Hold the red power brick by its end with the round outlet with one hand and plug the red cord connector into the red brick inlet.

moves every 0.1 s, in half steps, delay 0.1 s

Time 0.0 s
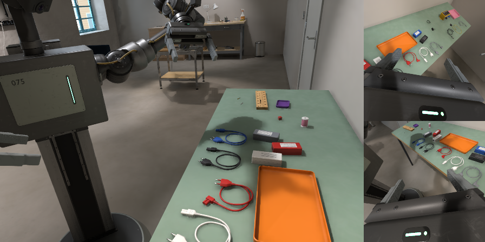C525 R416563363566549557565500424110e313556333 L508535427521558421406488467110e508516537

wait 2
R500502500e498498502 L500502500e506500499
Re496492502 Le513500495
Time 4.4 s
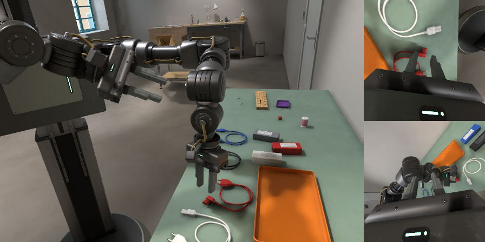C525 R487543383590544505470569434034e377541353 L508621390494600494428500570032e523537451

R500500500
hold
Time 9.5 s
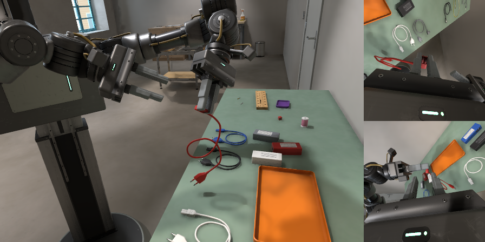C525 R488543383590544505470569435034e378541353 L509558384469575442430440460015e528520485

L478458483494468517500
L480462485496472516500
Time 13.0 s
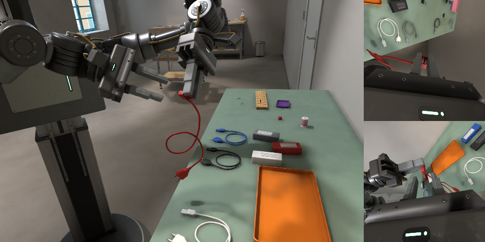C525 R488543383590544505470569435034e378541353 L501546379476568431454429447015e528519485

R522508505503506504500
R534512506505508505500
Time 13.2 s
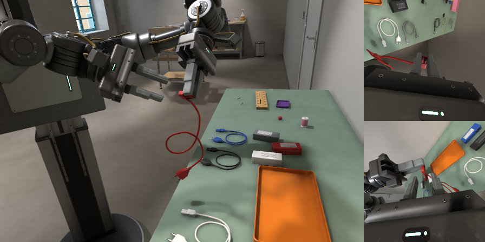C525 R488543384590544505469570435034e378541353 L501546379477568431454429446015e528519485

R538514504
R534516504502504502500
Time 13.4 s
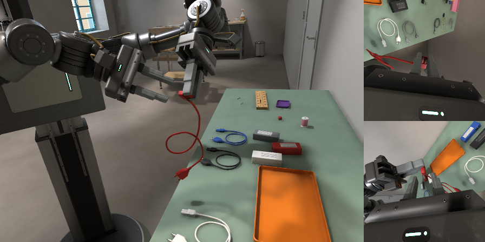C525 R491544384589546503466570438034e381540356 L501546379477568431454429446015e528519485

R526514501
R518508500
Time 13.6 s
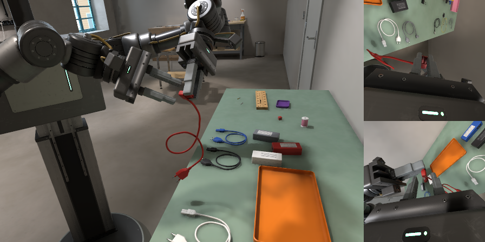C525 R495546385588547503465570438034e384540358 L501546379477568430454429446015e528519485

R512504501
R504502500
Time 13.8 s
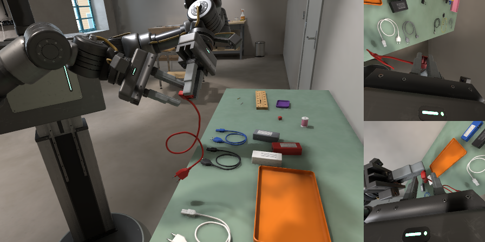C525 R497547385588547502464570439034e385540359 L501546379477568431454429446015e528519485

hold
hold
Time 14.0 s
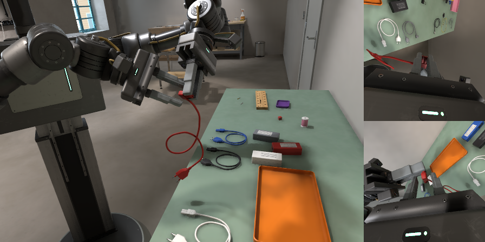C525 R498547385588547502464570439034e385540360 L501546379476568430454429447015e528519485

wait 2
R500500500500500500466
hold
